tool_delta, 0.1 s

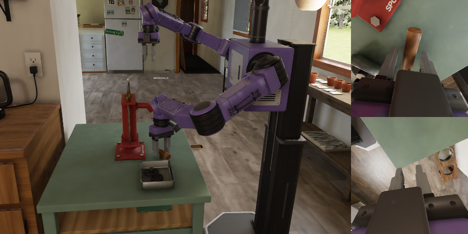R -122 235 1502, 0 100 0, -99 0 15, 26. L -50 582 1208, 0 100 0, 79 0 61, 46. Base. Camera 616, 1 33 94, 100 -2 0

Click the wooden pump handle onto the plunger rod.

R500500500500500500500 L500500512500500500500 B500500500
